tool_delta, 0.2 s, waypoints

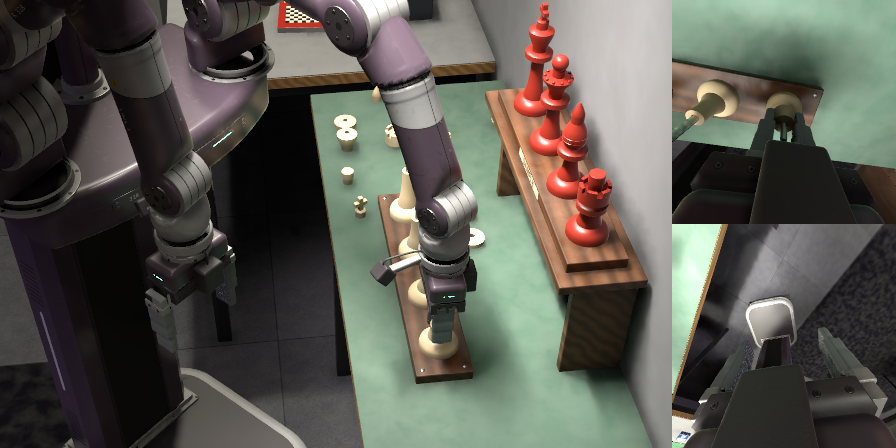R -198 961 910, 0 100 0, -64 0 -77, 94. L 127 1101 1018, 1 100 0, 10 0 -99, 27. Base. Camera 1163, -1 66 75, 100 2 0

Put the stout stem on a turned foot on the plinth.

R500500500500500500500 L500500502500500500516 B500500500
